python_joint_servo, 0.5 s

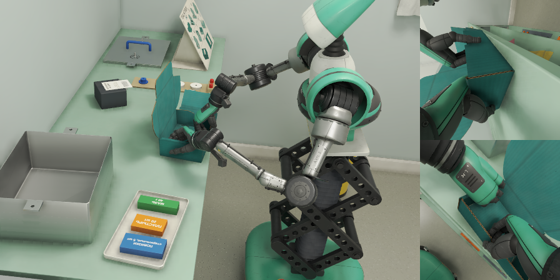R joints 57 21 -62 108 37 -96 55, 441 14 858, -25 -3 -97, 95 20 -25, 0, tips 20 41 123, 21 54 124, 4 50 123, -12 49 121, -28 52 110. L joints 22 34 -23 108 60 -48 -89, 557 115 850, 78 -6 -62, 8 100 0, 5, tips 12 -35 123, 22 -55 125, 4 -56 125, -13 -56 122, -27 -56 110. Torso joints 237. Base. Camera 387 1567 1814, 3 -85 -53, -99 -8 7
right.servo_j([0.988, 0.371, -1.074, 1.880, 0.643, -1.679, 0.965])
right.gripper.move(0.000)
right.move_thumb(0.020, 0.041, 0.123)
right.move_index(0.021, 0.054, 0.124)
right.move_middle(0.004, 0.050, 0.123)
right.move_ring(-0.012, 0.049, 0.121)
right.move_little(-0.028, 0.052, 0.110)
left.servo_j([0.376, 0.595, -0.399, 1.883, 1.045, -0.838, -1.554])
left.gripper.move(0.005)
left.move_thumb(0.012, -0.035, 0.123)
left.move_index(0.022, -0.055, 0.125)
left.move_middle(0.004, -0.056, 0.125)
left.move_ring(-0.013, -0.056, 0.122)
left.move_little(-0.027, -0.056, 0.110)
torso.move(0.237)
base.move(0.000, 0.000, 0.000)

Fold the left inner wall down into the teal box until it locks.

right.servo_j([0.978, 0.368, -1.087, 1.862, 0.647, -1.678, 0.957])
right.move_thumb(0.021, 0.076, 0.102)
right.move_index(0.019, 0.034, 0.114)
right.move_middle(0.004, 0.043, 0.119)
right.move_ring(-0.012, 0.050, 0.121)
left.servo_j([0.355, 0.592, -0.401, 1.831, 1.079, -0.763, -1.650])
left.gripper.move(0.000)
left.move_thumb(0.016, -0.044, 0.121)
left.move_index(0.021, -0.048, 0.123)
left.move_middle(0.005, -0.052, 0.123)
left.move_ring(-0.013, -0.052, 0.120)
left.move_little(-0.028, -0.053, 0.109)
torso.move(0.235)
base.move(0.000, 0.000, 0.001)
